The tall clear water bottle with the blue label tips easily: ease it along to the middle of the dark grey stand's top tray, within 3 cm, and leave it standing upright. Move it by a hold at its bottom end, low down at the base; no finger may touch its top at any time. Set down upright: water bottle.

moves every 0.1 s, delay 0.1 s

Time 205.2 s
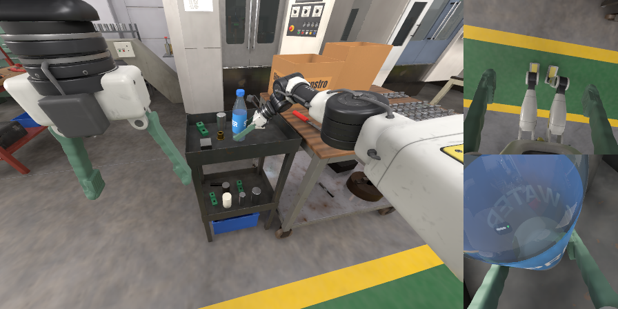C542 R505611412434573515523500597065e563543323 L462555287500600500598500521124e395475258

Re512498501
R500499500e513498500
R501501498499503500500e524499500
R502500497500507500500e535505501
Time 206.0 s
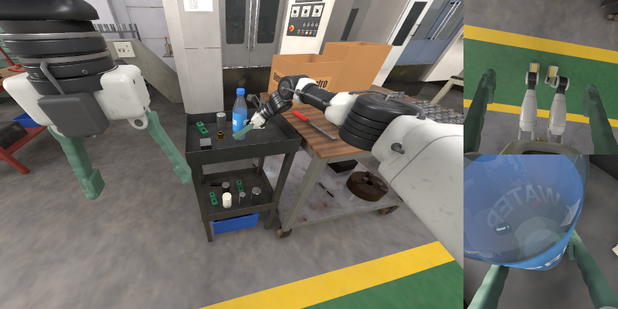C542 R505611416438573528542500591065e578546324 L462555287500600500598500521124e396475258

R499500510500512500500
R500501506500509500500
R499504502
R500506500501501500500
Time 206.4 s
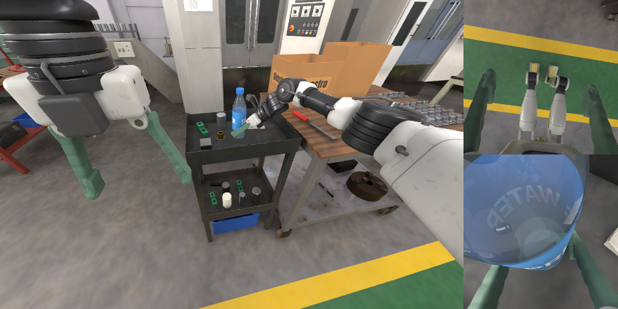C542 R505612419443573536554501584065e581549323 L462555287500600500598500521124e396475258

hold
hold
R500499500
hold
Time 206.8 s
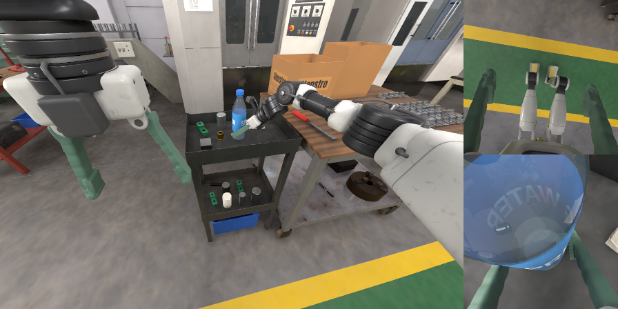C542 R505613419443573537554500584065e581550323 L462555287500600500598500521124e395475258

R500500499500500500526
hold
hold
hold
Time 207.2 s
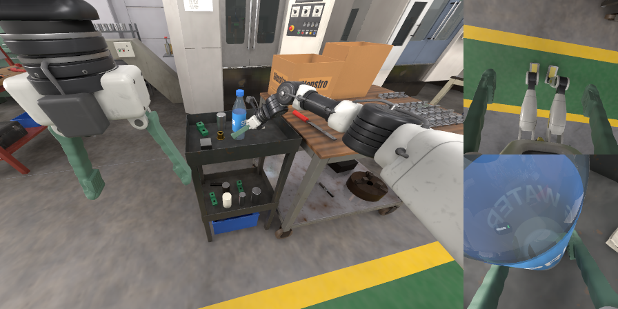C542 R505613419442573537554500584073e582550323 L462555287500600500598500521124e396475258

hold
hold
R501500500
R505492497
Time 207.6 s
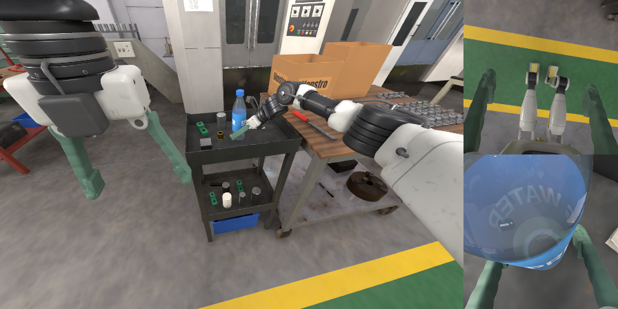C542 R505613419443573537554500584091e582550323 L462555287500600500598500521124e396475258

R511481493e522490498
R519469488
R523462484
R525458483
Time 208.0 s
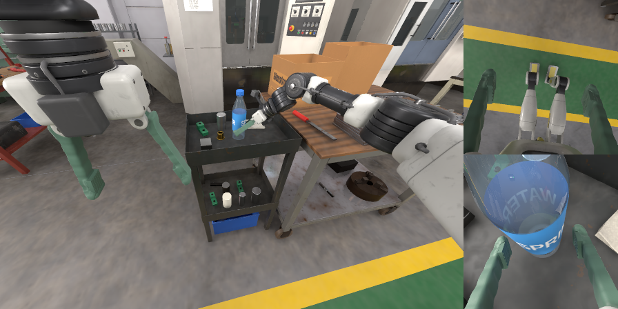C542 R512601415443573538554500584091e595545322 L462555287500600500598500521124e395475258

R525459483
R522462486
R518469488
R511482492
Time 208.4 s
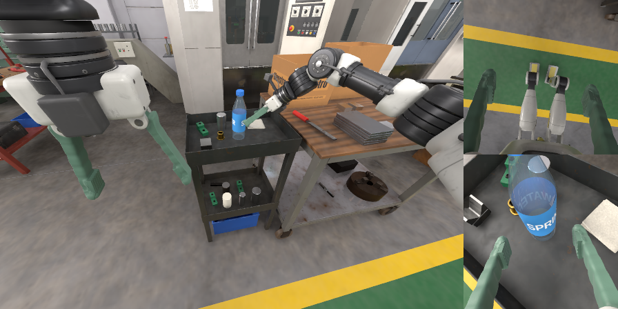C542 R522585408443573538554500584091e606538318 L462555287500600500598500521124e395475258

R504494497
hold
hold
hold
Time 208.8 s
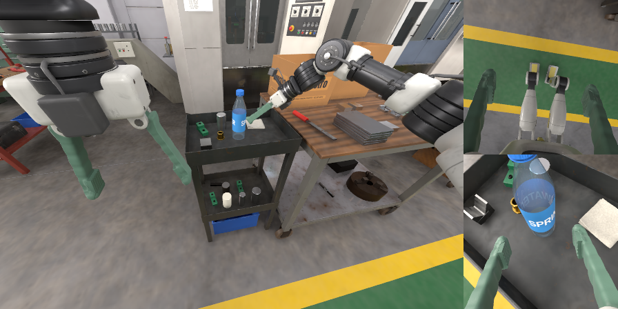C542 R523584408443573537554500584091e607537318 L462555287500600500598500521124e396475258

hold
hold
hold
hold
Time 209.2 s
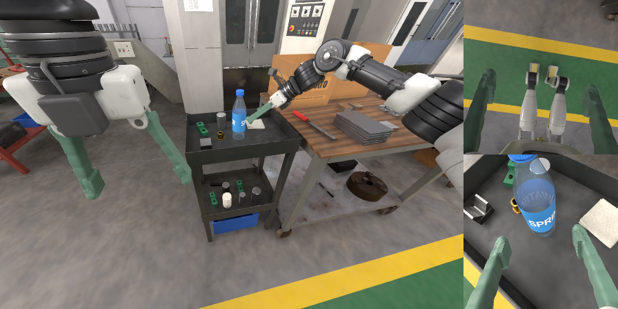C542 R523584408443573537554500584091e607537318 L462555287500600500598500521124e396475258

hold
hold
hold
hold
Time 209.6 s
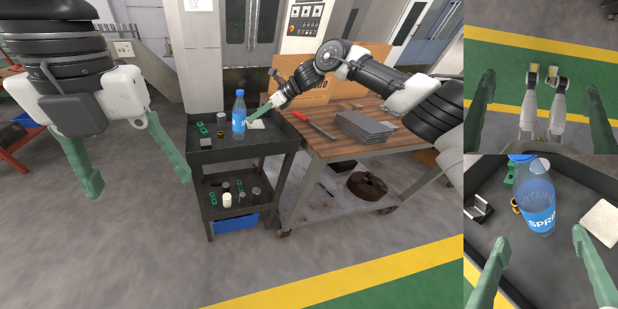C542 R523584408443573537554500584091e607537318 L462555287500600500598500521124e396475258

done
